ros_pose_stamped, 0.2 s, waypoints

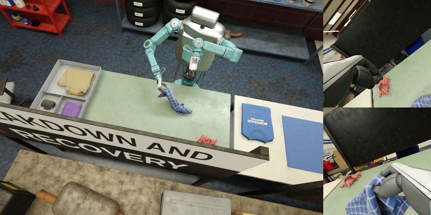R 552 -17 182, -3 90 -44, 100 3 0, 0, tips 16 45 121, 21 56 125, 4 50 122. L 539 131 499, 17 8 -98, -89 -41 -18, 0, tips 14 -53 119, 22 -52 125, 4 -50 122. Base. Camera 1387 331 1585, -42 -20 -89, -51 86 5
right_pose: {position: {x: 0.5521, y: -0.0167, z: 0.1819}, orientation: {x: -0.589, y: -0.610, z: -0.368, w: 0.380}}
right_gripper: {position: 0.0000}
right_thumb: {thumb_x: 0.0164, thumb_y: 0.0449, thumb_z: 0.1213}
right_index: {index_x: 0.0208, index_y: 0.0564, index_z: 0.1250}
right_middle: {middle_x: 0.0043, middle_y: 0.0497, middle_z: 0.1224}
left_pose: {position: {x: 0.5391, y: 0.1312, z: 0.4994}, orientation: {x: -0.838, y: 0.538, z: -0.049, w: 0.078}}
left_gripper: {position: 0.0000}
left_thumb: {thumb_x: 0.0144, thumb_y: -0.0528, thumb_z: 0.1194}
left_index: {index_x: 0.0219, index_y: -0.0520, index_z: 0.1246}
left_middle: {middle_x: 0.0041, middle_y: -0.0498, middle_z: 0.1221}
base: {forward: 0.0000, left: 0.0000, turn_left: 0.000}

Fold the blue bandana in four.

right_pose: {position: {x: 0.5436, y: -0.0241, z: 0.1837}, orientation: {x: -0.595, y: -0.621, z: -0.354, w: 0.367}}
right_thumb: {thumb_x: 0.0194, thumb_y: 0.0689, thumb_z: 0.1077}
right_index: {index_x: 0.0194, index_y: 0.0339, index_z: 0.1140}
right_middle: {middle_x: 0.0046, middle_y: 0.0441, middle_z: 0.1194}
left_pose: {position: {x: 0.5316, y: 0.1386, z: 0.4928}, orientation: {x: -0.817, y: 0.570, z: -0.050, w: 0.069}}
left_thumb: {thumb_x: 0.0196, thumb_y: -0.0724, thumb_z: 0.1069}
left_index: {index_x: 0.0190, index_y: -0.0320, index_z: 0.1142}
left_middle: {middle_x: 0.0045, middle_y: -0.0445, middle_z: 0.1197}
base: {forward: 0.0002, left: -0.0001, turn_left: 0.000}
